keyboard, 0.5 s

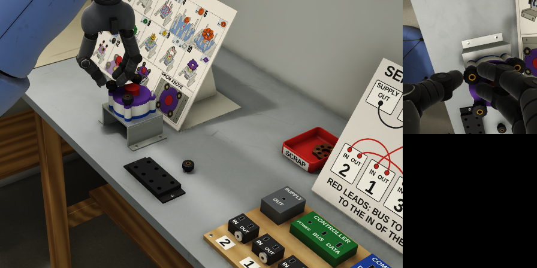R -162 696 1230, 0 100 0, 92 0 39, 16, tips 0 -20 177, 15 19 178, -15 19 178. Camera 832, 3 56 83, 100 -5 0

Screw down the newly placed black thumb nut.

> d1 f3 s1 q15 x12 thumb 0 7 -2 index 0 -5 -1 middle 0 -5 -1
